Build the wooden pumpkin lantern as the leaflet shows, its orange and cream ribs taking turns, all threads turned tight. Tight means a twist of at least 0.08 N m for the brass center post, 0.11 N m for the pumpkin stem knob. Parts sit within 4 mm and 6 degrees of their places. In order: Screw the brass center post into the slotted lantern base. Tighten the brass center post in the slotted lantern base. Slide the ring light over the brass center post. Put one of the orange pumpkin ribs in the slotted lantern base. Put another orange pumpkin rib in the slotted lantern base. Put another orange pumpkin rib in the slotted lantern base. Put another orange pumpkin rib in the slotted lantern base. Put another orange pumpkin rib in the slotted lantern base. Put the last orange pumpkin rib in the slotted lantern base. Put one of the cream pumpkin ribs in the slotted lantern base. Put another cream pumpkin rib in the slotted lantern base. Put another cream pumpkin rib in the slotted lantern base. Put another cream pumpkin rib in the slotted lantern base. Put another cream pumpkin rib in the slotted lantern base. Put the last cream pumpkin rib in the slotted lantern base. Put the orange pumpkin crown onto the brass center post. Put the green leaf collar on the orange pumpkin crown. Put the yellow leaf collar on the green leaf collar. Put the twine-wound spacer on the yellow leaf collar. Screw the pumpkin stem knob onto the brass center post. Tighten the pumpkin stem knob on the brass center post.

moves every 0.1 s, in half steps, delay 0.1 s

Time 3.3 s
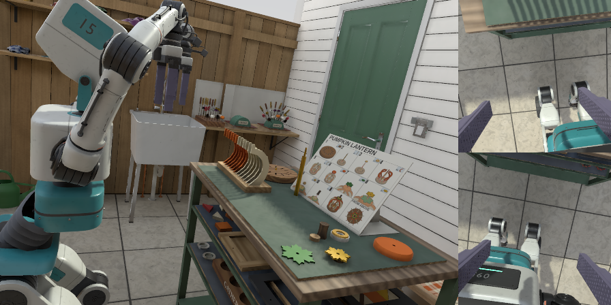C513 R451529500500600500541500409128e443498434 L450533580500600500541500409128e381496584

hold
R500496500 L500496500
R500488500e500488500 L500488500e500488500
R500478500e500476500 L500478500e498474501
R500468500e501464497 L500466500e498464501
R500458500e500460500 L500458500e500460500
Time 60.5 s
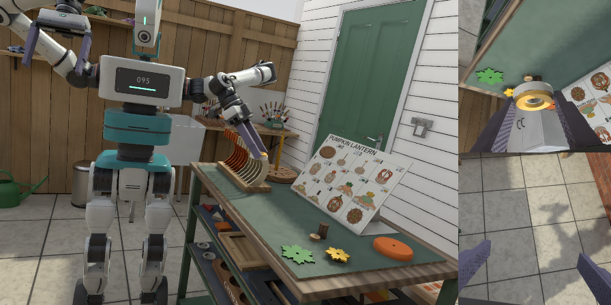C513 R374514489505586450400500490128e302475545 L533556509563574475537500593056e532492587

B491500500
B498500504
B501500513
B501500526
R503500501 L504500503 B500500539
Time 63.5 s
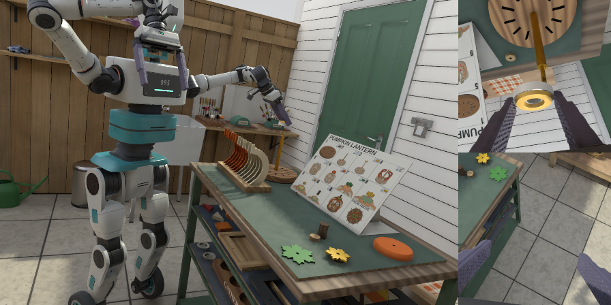C513 R453514499533587463426500433128e361475501 L573542632565574517475501597056e516495692

L505552513
L502556499
L501544497
L498530501
L498518501
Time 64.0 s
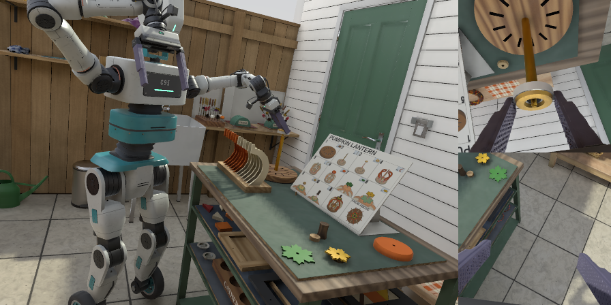C513 R453514498533587463426500433128e361475501 L574554635565574518474500597056e515502697

hold
hold
hold
L502502499
L502504499
L502504499
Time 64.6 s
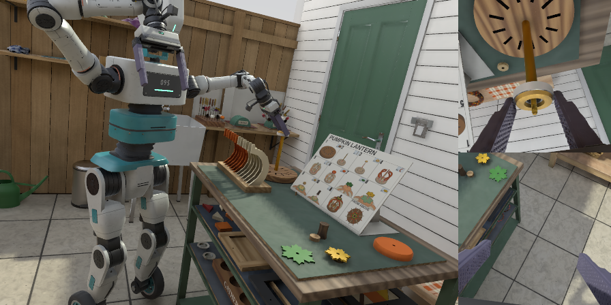C513 R453514499533587463426500433128e361475501 L574555635565574517474500597056e515502697

L500504500
L500508500
L500510500
L500508500
hold
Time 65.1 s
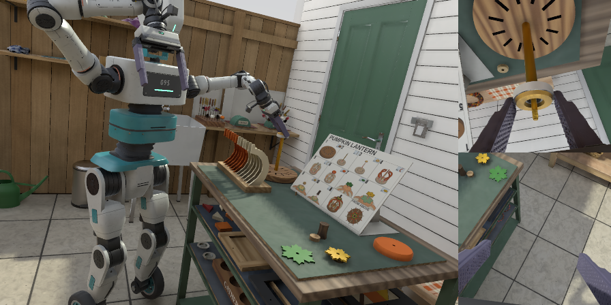C513 R453514499533587463426500433128e361475501 L574557635565574517474500597056e516503697

hold
hold
L502538499e506522499
L502578499e510534497
L503596501
L502594499
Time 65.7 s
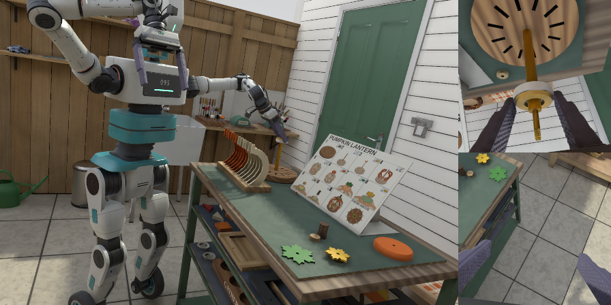C513 R452514499533587463426500433128e361475501 L574566635565574518474500597056e517507696

L499592498e511534490
L500592500e512534487
L500592500e512532483
L500586500e511532486
L500558500
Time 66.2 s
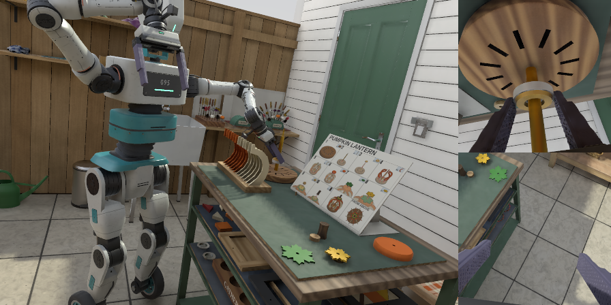C513 R453514499533587463426500433128e361475501 L575592635565574518474500597056e520515692

L500526500
hold
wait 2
L500502500500500500516
hold
hold
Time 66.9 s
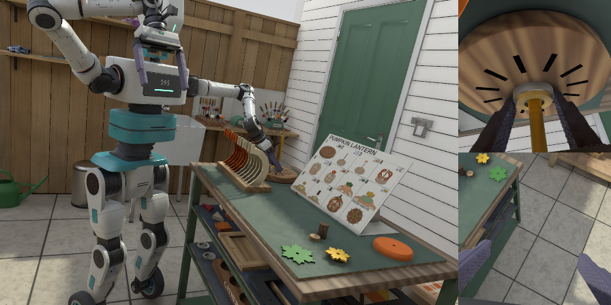C513 R452514499533587463426500433128e361475501 L575600635565574518474500597056e521518691

hold
L500500500
hold
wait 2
L495480498
L487460496
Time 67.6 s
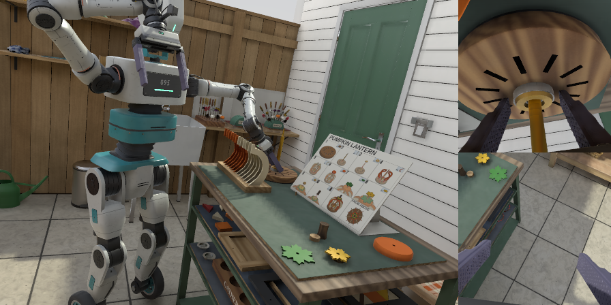C513 R453514499533587463426500433128e361475501 L574600635565574518474500597072e521518691

L480448497
L474442493499500503460
L455440482497498515460
L434440471492494529460
L413438461489494537500
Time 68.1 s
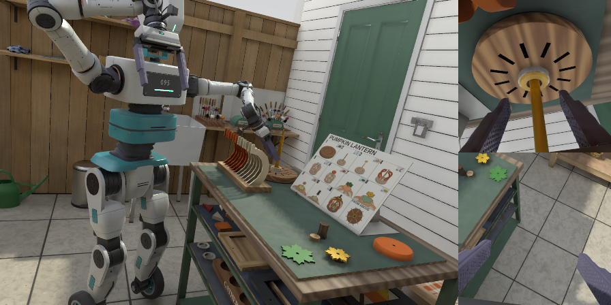C513 R453514499533587463426500433128e361475501 L566584632559579516473500596072e519515694

L401438456490494539460
L397440451489492539476e508462471
L394442451489490539500e508462471
L395448452489490539500e507470474
L399456455486492539500e504478478
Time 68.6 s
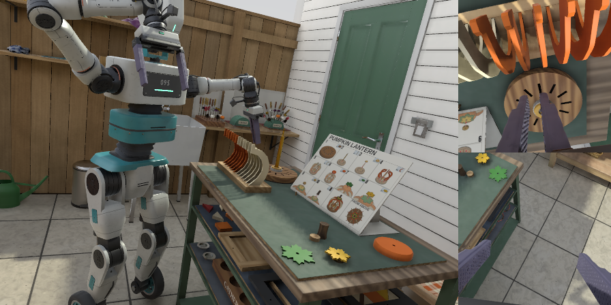C513 R453514498533587463425500433128e361475501 L539568619527596509466500594016e521506689

L410466460486494539500e503488487
L426478468487494536500e501496493
L456490480491496522500
hold
L497500499
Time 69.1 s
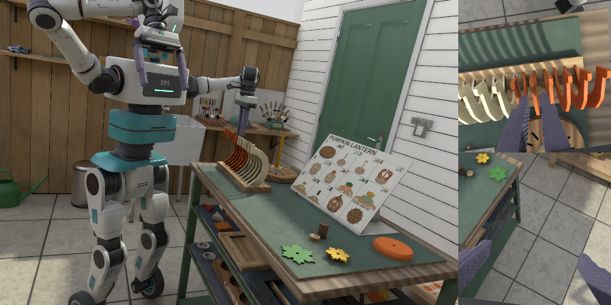C513 R453514499533587463426500433128e361475501 L520561611501600500462500593016e521503686

hold
L500504500
L503522501
L501540502
L500544500
L500538500
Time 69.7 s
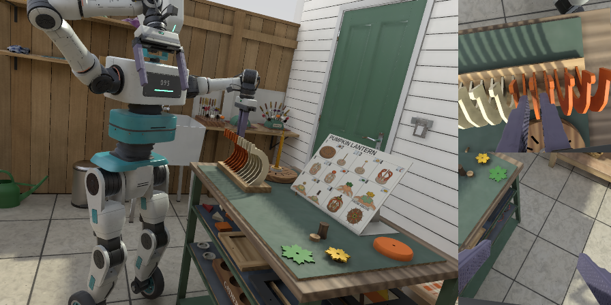C513 R453514499533587463426500433128e361475501 L520566612500600500462500592016e522505686

L502524499
L500512500
hold
hold
L500500500500500500484
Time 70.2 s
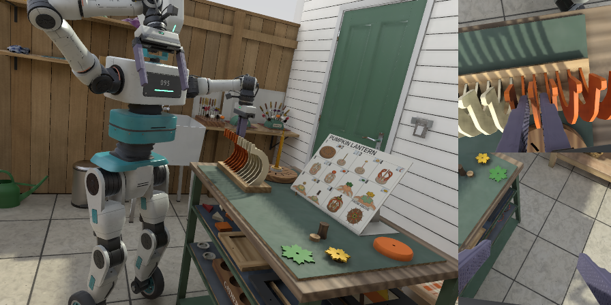C513 R453514499533587463426500433128e361475501 L520571611500600500462500592016e522507687

hold
hold
hold
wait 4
L500480500
L500458500
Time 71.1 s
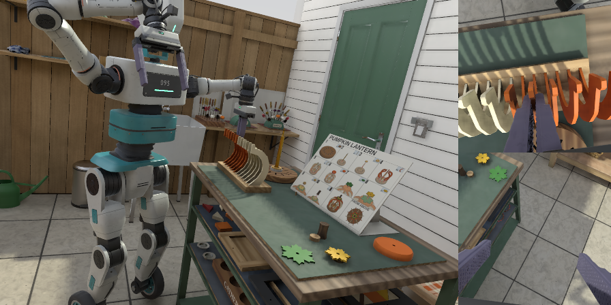C513 R453514499533587463426500433128e361475501 L520572611500600500462500592005e522507687

L500446500
L505446502e496476497
L530454511500498500500
L559462524500496500500
L581472540500494500500
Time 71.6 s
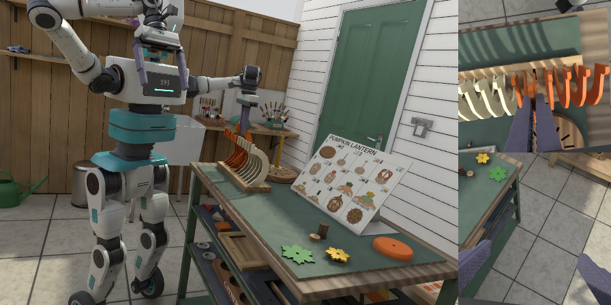C513 R452514498533587463426500433128e361475501 L523559612501600500462500592005e521503687

L593476551
L597482567502496499500
L598488578
L600494582501500497500e487508527
L602500581e492504515
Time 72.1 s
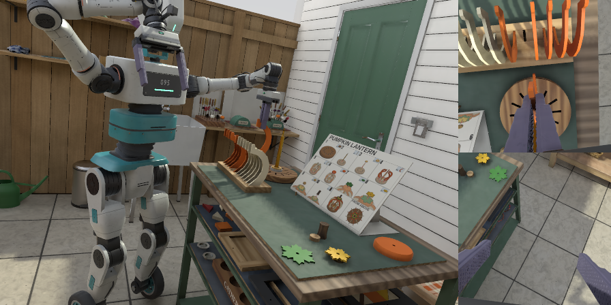C513 R453514498533587463426500433128e361475501 L548552628500600500458500591005e518506694

L604506568501502497500e500502500
L604514550503504496500e511496478
L601520527503506496500
L593528507
L576538486501504497500
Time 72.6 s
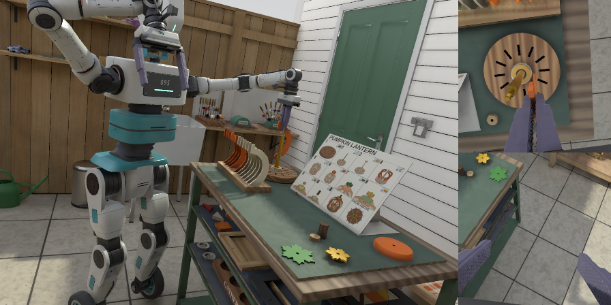C513 R453514499533586463426500433128e361475501 L575555644500600500461500592005e520506691

L556542474
L530536480
L509524491
L501512497
hold
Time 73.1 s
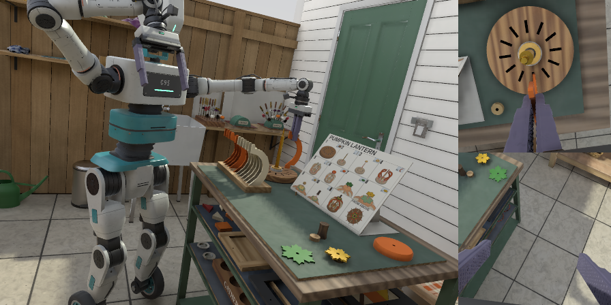C513 R453514498533587463426500433128e361475501 L587564641500600500462500593005e524507680

hold
hold
L500506500500502500500
L499512498
L499518498
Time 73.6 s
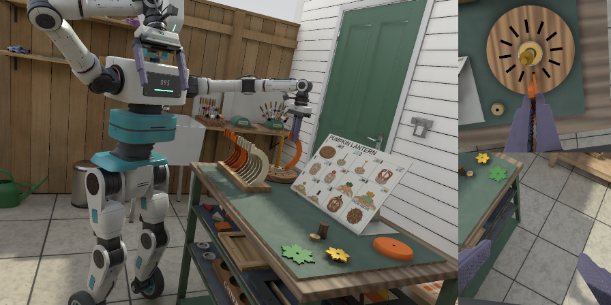C513 R453514499533587463426500433128e361475501 L587565641501600500463500593005e524508681

L499520498
L500522500
L500524500
L500516500
hold
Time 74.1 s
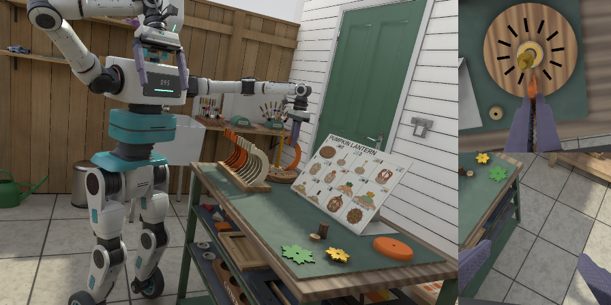C513 R453514499533587463426500433128e361475501 L587570640501600500463500593005e524510682

hold
L501504502500500500511
hold
hold
hold
L500502500
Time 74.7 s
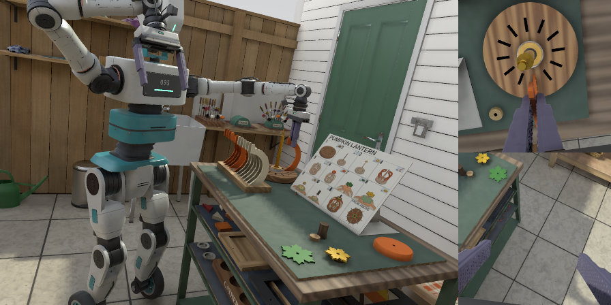C513 R452514499533587463426500433128e361475501 L587571640501600500463500593016e524510682

hold
hold
hold
hold
L500474500
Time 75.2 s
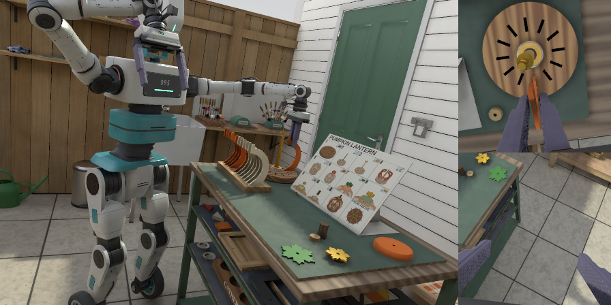C513 R453514499533587463426500433128e361475501 L587571640501600500463500593016e524510682

L500448500e500476491
L500436500e497470490
L496434500500496500500
L481436498500474500500
L463438494500448500500
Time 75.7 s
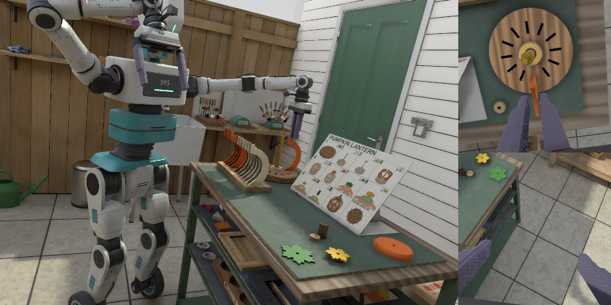C513 R452514498533587463426500433128e361475501 L587558641501600500462500592016e524505680

L446446491501428502500
L436458488499414503500
L428472483498406501500e487492531
L425484480498402501500e485494532
L423498476499400503500e489500526
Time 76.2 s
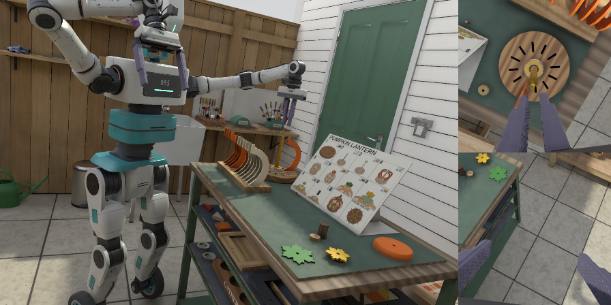C513 R453514499533587463426500433128e361475501 L572545637501600500412501547016e520502687

L424508474499400503500e492504520
L426516473499402503500e493506517
L426520473499404503500e493508517
L425524471499406503500e495504512
L426528473499406503500e496502509
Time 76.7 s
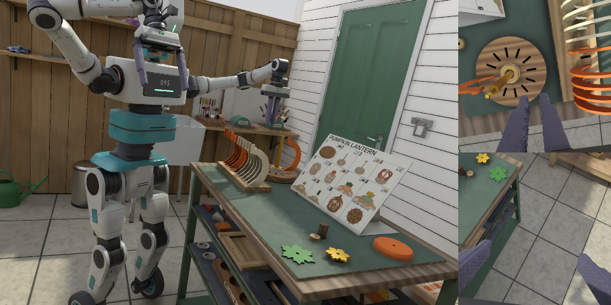C513 R453514499533587463426500433128e361475501 L552547631501600501409502458016e518503693

L428528474498408501500
L430528473498410501500
L433528474496412502500
L435528474497414504500
L439526477499420503500e502492495
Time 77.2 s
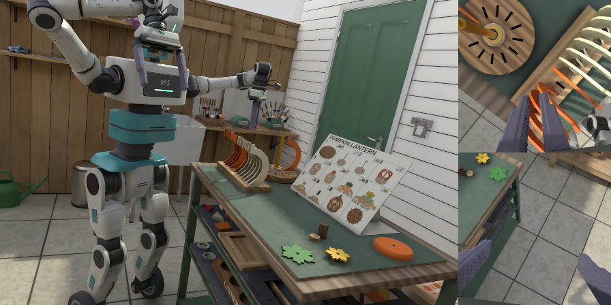C513 R453514499533587463426500433128e361475501 L532554623502600500473501404016e517504695

L444524479498428501500e501488493
L453520483498440501500
L464516487499452503500
L480508492499472503500
L494502496
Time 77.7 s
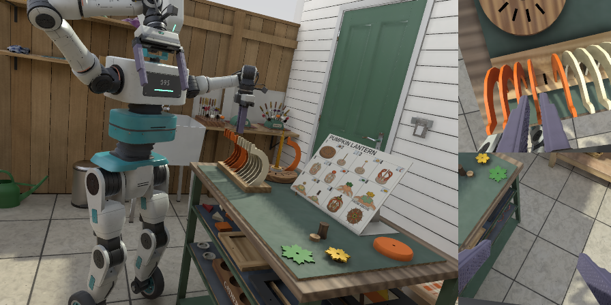C513 R452514499533587463426500433128e361475501 L518560618501600500534500406016e518502692

hold
L500500500500500500500
hold
hold
L503522501
L503542501
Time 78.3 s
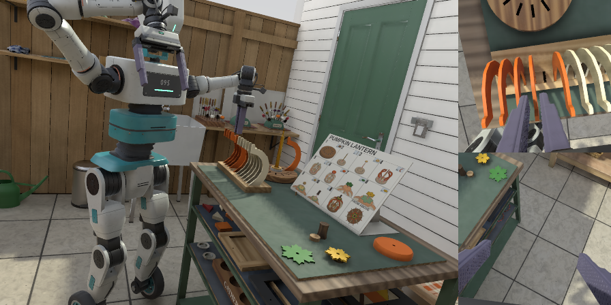C513 R453514499533587463426500433128e361475501 L518561618500600500538500407016e518502692

L501546502
L500538500
L500524500
L500512500
hold
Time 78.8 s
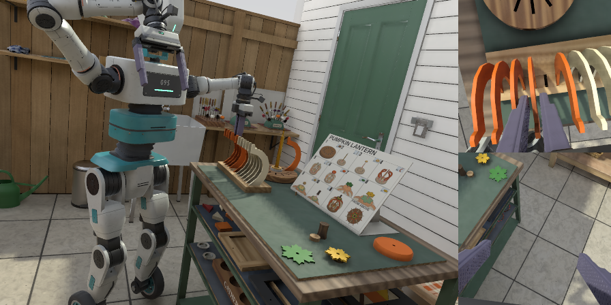C513 R453514499533587463426500433128e361475501 L518571618500600500538500407016e519505693

hold
L500500500500500500484
hold
hold
hold
hold
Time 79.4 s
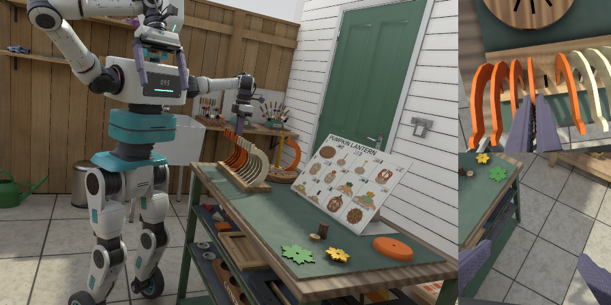C513 R453514499533587463426500433128e361475501 L518571618500600500538500407005e519505693

hold
L500480500
L500458500
L500446500
L504446500500502500500
L531456500500514500500e497482495
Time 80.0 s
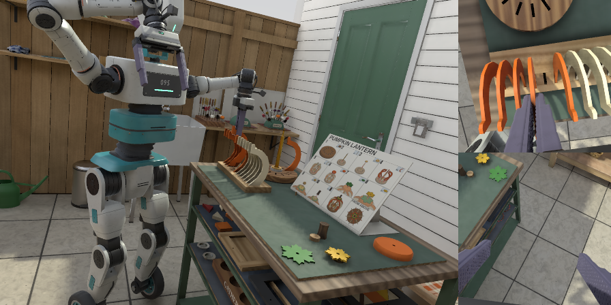C513 R453514499533587463426500433128e361475501 L518562618500600500538500407005e518503693

L563468500500528500500
L592480500502538499500
L610488500501546497500
L620494502501552497500
L628498505501554497500
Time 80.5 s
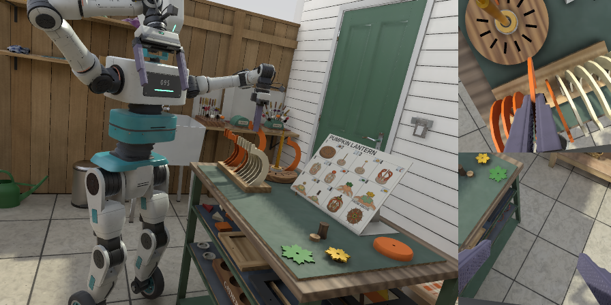C513 R453514499533586463426500433128e361475501 L540555618500600500506500400005e519502690

L629504506501556497500e514496461
L628510509500556496500e514496457
L621514513500554496500e515502454
L607520517500550496500e518506451
L588526523501544497500e511510461
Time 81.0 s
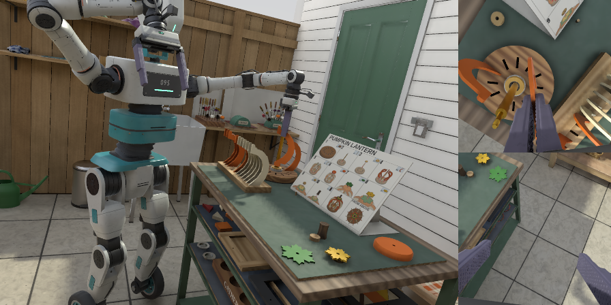C513 R453514499533586462426500433128e361475501 L573557621500600500456500410005e524501678

L566528525501534497500e510512470
L537526515501520497500
L513522504
L503514501
hold
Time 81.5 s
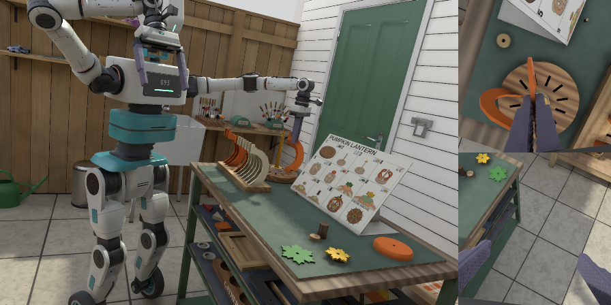C513 R453514499533587463426500433128e361475501 L585564625501600500438500421005e526504671

hold
hold
L499504498
L499508498
L499508498
L500506500
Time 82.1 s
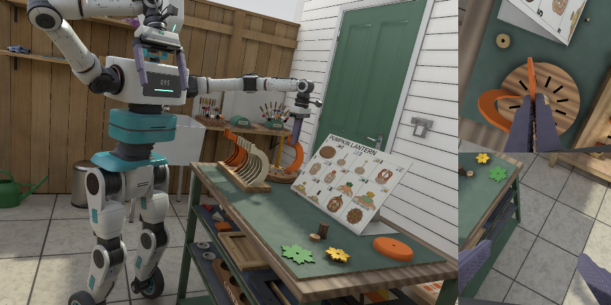C513 R453514499533587463426500433128e361475501 L585565624501600500438501421005e526505671

L500512500
L500518500
L500522500
L500524500
L500516500
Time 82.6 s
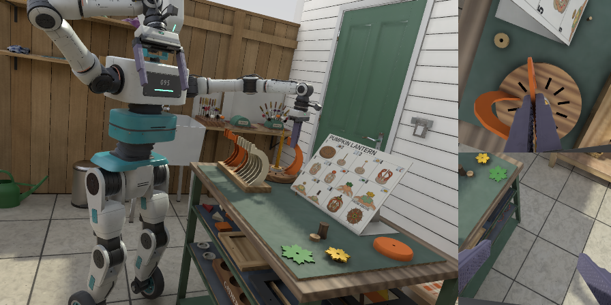C513 R453514499533587463426500433128e361475501 L585569624501600500438500421005e526506672

hold
hold
hold
L500502500500500500511
hold
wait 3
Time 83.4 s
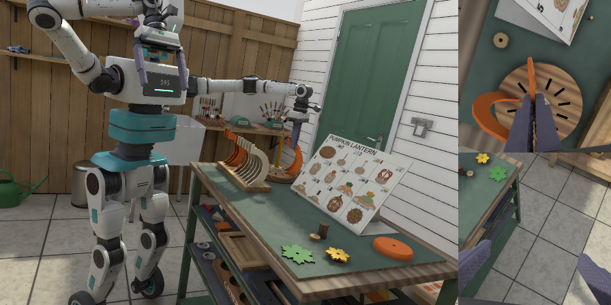C513 R452514499533587463426500433128e361475501 L585570624501600500438501421013e526507672

hold
hold
hold
hold
hold
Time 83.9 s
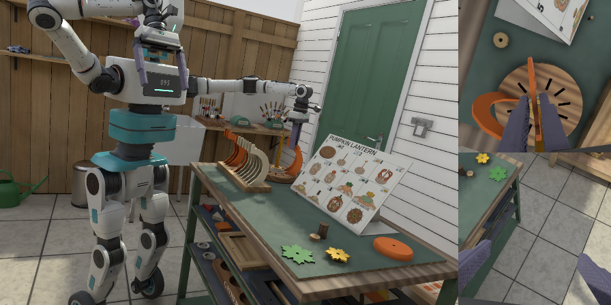C513 R453514499533587463426500433128e361475501 L585571624501600500438501421016e526507672

L500476500
L500450500
L500436500
L495434498500498500500
L470446489500484500500e494472505
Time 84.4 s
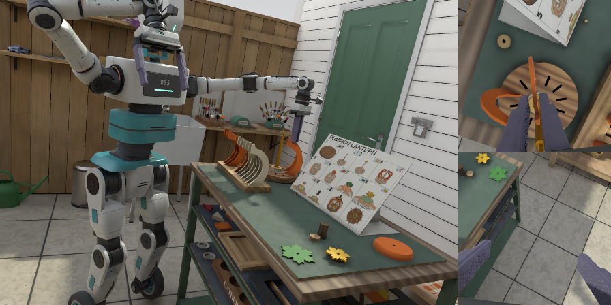C513 R452514499533587463426500433128e361475501 L585560624501600500439500421016e526504671

L439462477500470500500e489476526
L414480472501458502500e488488538
L396494468499448503500e489496539
L386506466499444503500e490500534
L382514466499442503500e491500527
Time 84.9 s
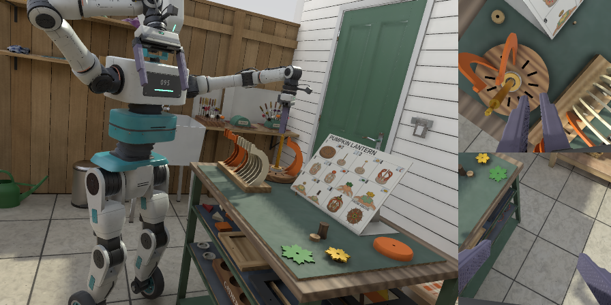C513 R453514499533587463426500433128e361475501 L564553617501600500470500405016e523499678

L382518466499442503500
L386522466499446503500
L394522468499450503500
L403522473499454503500
L419520478499462503500
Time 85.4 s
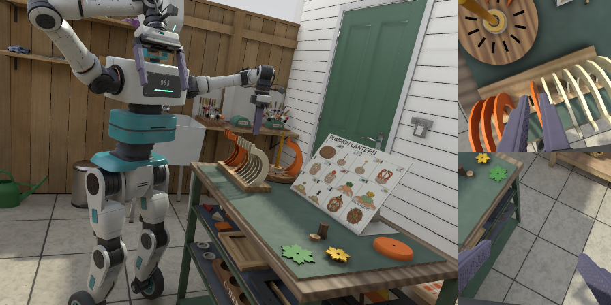C513 R453514499533587463426500433128e361475501 L534558608502600501520500402016e522499682

L439516482499470503500e500488491
L465508489499482503500
hold
hold
hold
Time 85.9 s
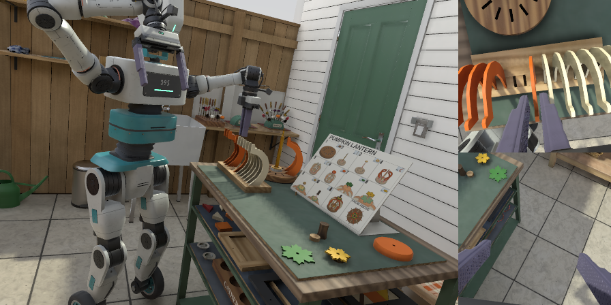C513 R453514499533587463426500433128e361475501 L523561605501600500538500408016e522497680

L500502500
L500504500
L500522500
L500540500
L500546500
